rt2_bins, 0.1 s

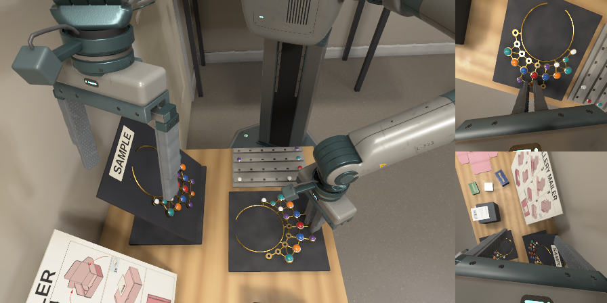R 809 -30 351, 25 0 -97, 0 -100 0, 128. L 616 247 17, 0 0 -100, -65 -76 0, 11. Base. Camera 961 211 697, -55 -28 -79, -40 91 -5

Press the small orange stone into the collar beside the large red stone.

0 128 128 128 128 128 128 0 128 128 128 128 128 128 255 128 128 128
